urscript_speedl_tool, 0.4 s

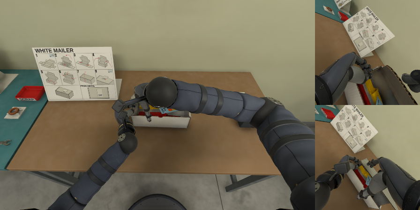R -52 434 332, -3 100 6, -39 -7 92, 96, tips 15 -9 124, 24 103 125, 6 103 125, -10 41 66, -21 39 60. L -121 541 422, 41 28 87, 91 -15 -38, 0, tips 14 -37 124, 23 -51 125, 6 -53 125, -10 -43 56, -22 -42 51. Base. Head 0 52. Camera 1481, 0 79 62, 100 0 0

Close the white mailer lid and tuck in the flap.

speedl(in_tool([0.002, -0.014, 0.014, 0.00, 0.00, 0.00]), a=5) # right
rq_move(0) # right
set_thumb([0.000, 0.000, 0.000]) # right
set_index([0.000, 0.000, 0.000]) # right
set_middle([0.000, 0.000, 0.000]) # right
set_ring([0.000, 0.000, 0.000]) # right
set_little([0.000, 0.000, 0.000]) # right
speedl(in_tool([0.000, 0.000, 0.000, 0.00, 0.00, 0.00]), a=5) # left
rq_move(255) # left
set_thumb([-0.005, 0.037, 0.014]) # left
set_index([0.006, -0.022, 0.007]) # left
set_middle([0.001, -0.014, 0.008]) # left
set_ring([0.000, 0.000, 0.000]) # left
set_little([0.000, 0.000, 0.000]) # left
set_base([0.000, 0.000, 0.000])
set_head([0.00, 0.00])
